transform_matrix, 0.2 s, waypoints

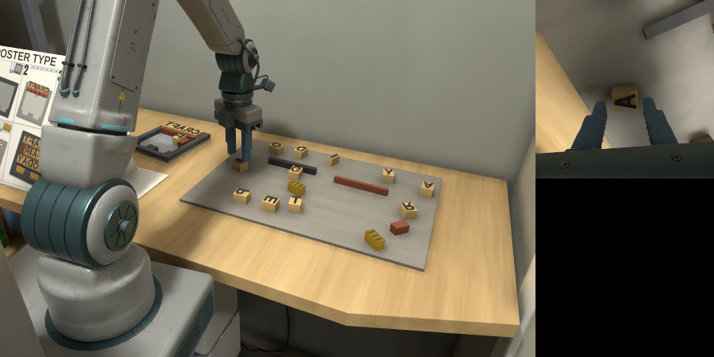R 522 -45 53, 0 0 -100, -47 -88 0, 39. Base. Camera -306 -354 503, 83 24 -51, 28 -96 2
matrix: 0.883 -0.469 0.003 0.522 -0.469 -0.883 -0.002 -0.045 0.004 0.000 -1.000 0.053; gripper: 0.039
base: 0.000 0.000 0.000

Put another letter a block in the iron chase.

matrix: 0.883 -0.469 0.004 0.522 -0.469 -0.883 -0.002 -0.045 0.005 0.000 -1.000 0.042
